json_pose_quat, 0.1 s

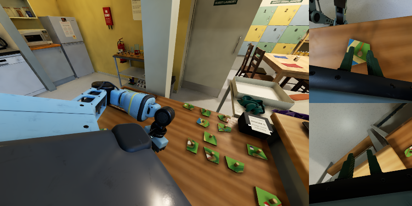R 385 -366 241, 0 0 -100, 0 100 0, 30. L 265 281 38, -50 -5 -87, -10 99 1, 29. Base. Head 56 38. Camera 167 71 512, 45 65 -61, 83 -56 0
{"right": {"position": [0.385, -0.366, 0.241], "rotation": [0.002, 0.000, 1.000, 0.000], "gripper": 0.030}, "left": {"position": [0.265, 0.281, 0.038], "rotation": [0.259, 0.051, -0.965, 0.010], "gripper": 0.029}, "base": [0.000, 0.000, 0.000], "head": [0.971, 0.661]}

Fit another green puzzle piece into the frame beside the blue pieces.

{"right": {"position": [0.385, -0.365, 0.241]}, "left": {"position": [0.264, 0.281, 0.031], "rotation": [0.259, 0.051, -0.964, 0.011], "gripper": 0.003}, "head": [0.969, 0.661]}
